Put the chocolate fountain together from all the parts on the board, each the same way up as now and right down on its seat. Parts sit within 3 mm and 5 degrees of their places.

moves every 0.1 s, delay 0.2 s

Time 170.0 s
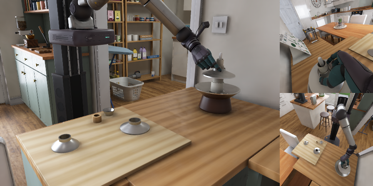C518 R584555493571569484478501403030t514515625i515576625m507545562r490543556l478541551e486464514

R499503500
R499505500
R498506500
R498508500
R497510500499500500500
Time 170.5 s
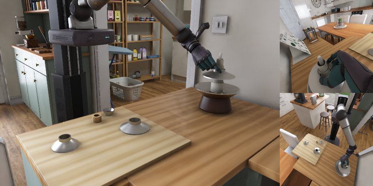C518 R585556493571569484478501403030t514515625i515576625m507545562r490543556l478541551e487465514

R497512500
R498512500498500501500
R498510500
R498508500
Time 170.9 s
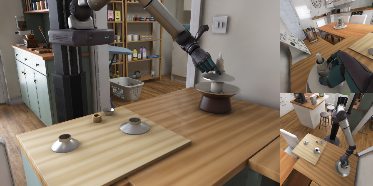C518 R584559493571569483478499403030t517515625i515575625m507545562r490543556l478541551e488467514

hold
hold
Rt498524495
hold
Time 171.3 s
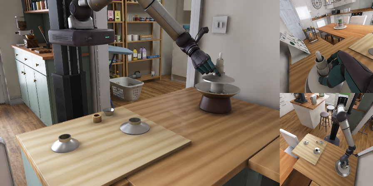C518 R584560493571569483478498403030t517515625i515575625m507545562r490543556l478541551e489468515

R498505500
R498510500
R498515500
R498518500
R498520500
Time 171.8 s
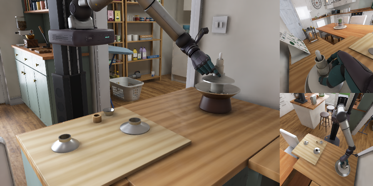C518 R584561493571569483478498403030t517515625i515575625m507545562r490543556l478541551e489469515

R498520500
R498518500
hold
Rt497524495
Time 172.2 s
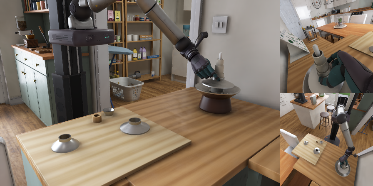C518 R584566493571569483478498403031t517515625i515575625m507545562r490543556l478541551e490473515

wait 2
R498506500t498512498i501489498
R499503500t500501500i500499500
R499501500t500498500i500502500
R500498500t499496500i499504500
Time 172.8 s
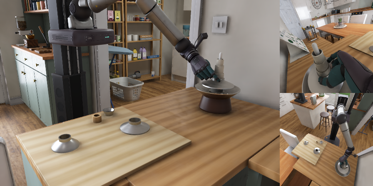C518 R584566492571569483478498403032t518513624i516575625m507545562r490543556l478541551e490473515

Rt498493500i499509500m500499503r500499502l500499502
Rt498494500i499510500m500499506r500496504l501497503
Rt498498500i499506500m500500507r500499505l500498505
Ri500501500m500500506r500499503l500499503
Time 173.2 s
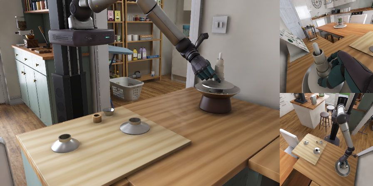C518 R585566492570569483478499403042t517507625i515584625m507544565r490542558l478540553e490473515

Rt499502500i500499500m500500505r500501504l500500502
Rm500499504l501500502
R495494501r500501503
R489486502m500500502r500500502l501500502
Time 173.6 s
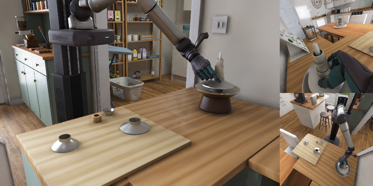C518 R584566492570569483478499403042t515508625i515585625m507544573r490541563l478539557e490472515

R482480502l500500502
R475479501500501500500r500499501
R466485496501504500500t500501500i500497500r500499501
R454495489501508500500t500509500i500490500m500500498r500499499l500500499
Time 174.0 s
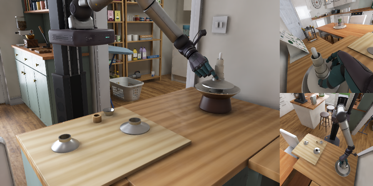C518 R580561493570569483478499403041t515508625i515585625m507544574r490541565l479539559e487466514

R444505483501511501500t500503500i500496500m499500500r500500501l501500500
R438512478501512501500t500499500i500502500r500500501e481494482
R437515475501512501500m500500501l500500501e480498480
R437516474501511501500
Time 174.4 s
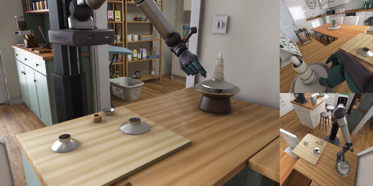C518 R563561488568570476467499405035t515512625i515580626m506544574r490540566l479539559e481461510

R437516472501511501500
R438516471501510501500
R438515469501511501500
R439515469501511502500
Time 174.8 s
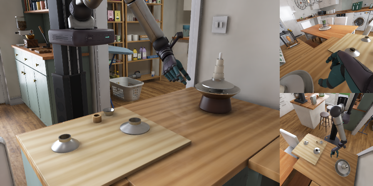C518 R542567479563571469456500410039t515509625i515583626m506544574r490540566l478539560e474460503

R439514468501512502500
R440514467501512502500
R440514466501512501500e473504481
R440514465501512501500e472506481
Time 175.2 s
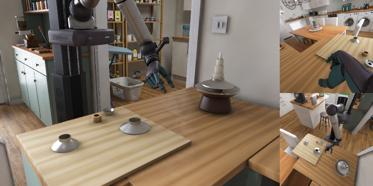C518 R522572468558572462444500417039t515509625i515583626m506544574r490540566l478539560e467460498

R440513465501513501500
R442513464501514502500
R446513465501513502500
R453513468500511501500
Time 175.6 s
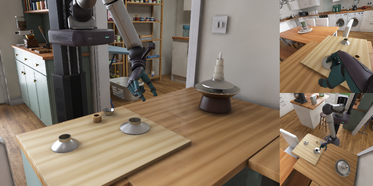C518 R502577456550574455433501426039t515509625i515583626m506544574r490540566l478539560e457462492

R463514473500508501500
R476514480
R487511487500503500500
R494506493
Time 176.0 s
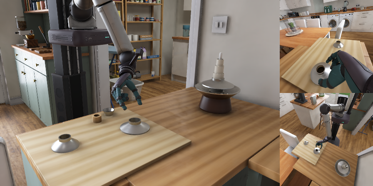C518 R489582446545574450426500433039t515509625i515583626m506544574r490540566l478539560e452465488

hold
hold
hold
hold
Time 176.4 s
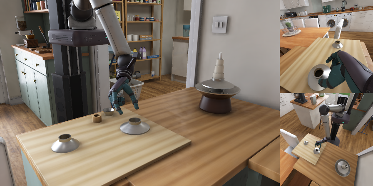C518 R487583444544574450425500434039t515509625i515583626m506544574r490540566l478539560e451466487

hold
R500500502
R501500502
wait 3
R503505496
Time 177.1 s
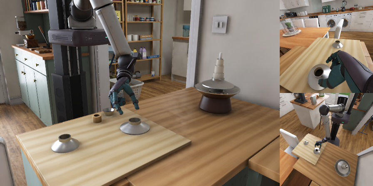C518 R488584444544574450425500434039t515509625i515583626m506544574r490540566l478539560e452466487

R506511492
R509516489
R510517488t500505500i500495500
R509515490
R507513492t500505500i500495500
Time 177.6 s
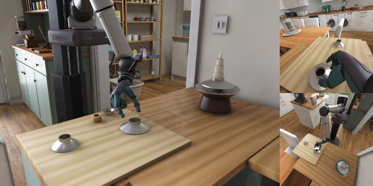C518 R490587441544574450425500434039t515509625i515583626m506544574r490540566l478539560e454471487

R505508495t500504500i500495500
R502505498t500503500i500495500
R501501499t500504500i500495500
Rt500504500i500495500
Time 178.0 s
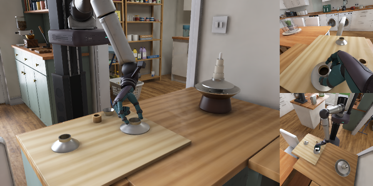C518 R492592439544574450425500434029t515516625i515576626m506544574r490540566l478539560e455475487

Rt500505500i500499500
Rt500507499i500492499m500500499r500500499l501500499
Rt501515497i502484496m500500497r500500497l501500498
Rt502521495i503477494l501500497
Rm500500497r500500497
Rt502523495i503477494m500500497r500500497l501500497
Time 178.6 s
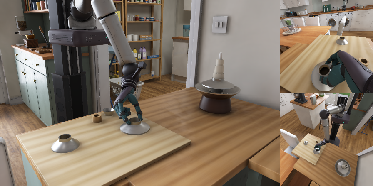C518 R493592438544574450425500434024t515519625i515572625m506544572r490540564l479539558e455475487

Ri502477494m500500497r500500497
Rm500500497r500500497l500501498
R502493502m500500497r500500497l500500498
R506482504500499500500e497486502
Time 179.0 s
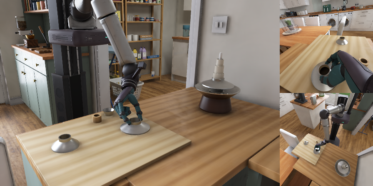C518 R493592438544574449425500434024t515519625i516572625m506544569r491540561l480539555e455475487

R515467509500496500500m500500497r500501498l500501498
R525456514500493500500
R534449519500490500500
R541447522500488500500m500501498r499501499l500501499
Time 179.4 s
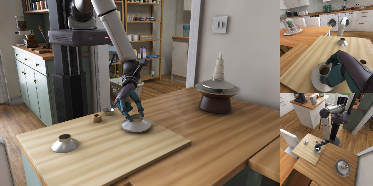C518 R496585440545574451426500433024t515519625i514572625m506544565r491541558l479540552e455468488

R544447524500487500500
R545448525500487500500
R545449525500487500500r500501499l500501499
R546450526500487500500
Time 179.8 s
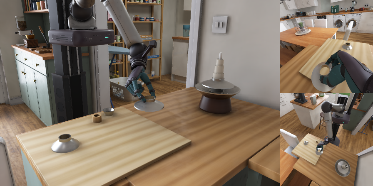C518 R510568447551574457436500423024t515519625i514572625m506545563r490542557l478541551e457454495

R547451526500486500500e501471520
R548452527500486500500
R548454527500486500500
R549455528500485499500
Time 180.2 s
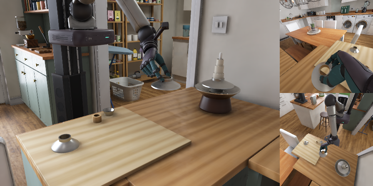C518 R526552456557575465448500414024t515519625i514572625m506545563r490542556l478542551e457443502

R551456529500486499500
R552458530500487499500
R553462532500488500500
R554465534500489500500
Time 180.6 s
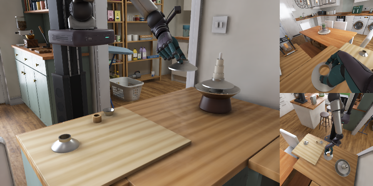C518 R543537465562575475463500407024t515519625i514572625m506545563r490542556l478542551e459436509

R555470535500490500500e518502511
R557476537500490499500
R556484538500489499500t501522495r500501500
R554492538500487499500
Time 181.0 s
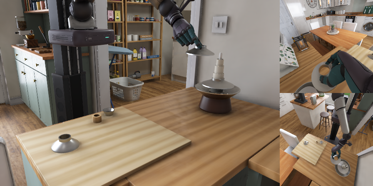C518 R562526477564575483475500403024t515519625i514572625m506545563r490542556l478542551e465436513

R547500533500488500500
R537507526500491500500
R524512518
R512516510
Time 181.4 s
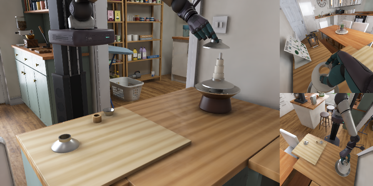C518 R580524489566575492488500401024t515519625i514572625m506545563r490543556l478542551e473441516

R504514504500499499500
hold
hold
hold
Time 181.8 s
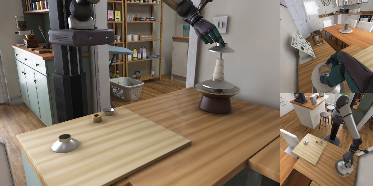C518 R585529493566575494491500400024t515519625i514572625m506545563r490543556l478542551e477445516

R498500499
hold
hold
hold
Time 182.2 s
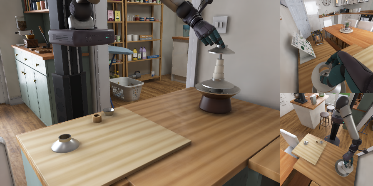C518 R585530493567574494491500400024t515519625i514572625m506545563r490543556l478542551e477445516

R497499499
hold
R497498499
hold
hold
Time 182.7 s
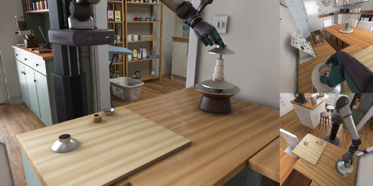C518 R584530492567574494491500400024t515519625i514572625m506545563r490543556l478542551e477445516

R498499500
hold
R498500500
R498508500500500499500
R498517500499500498500
R499527501
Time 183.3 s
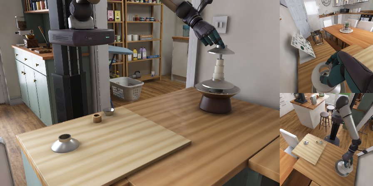C518 R584530492567574494491500400024t515519625i514572625m506545563r490543556l478542551e477445516

R499532501
R499531500
R498527500
R498520500
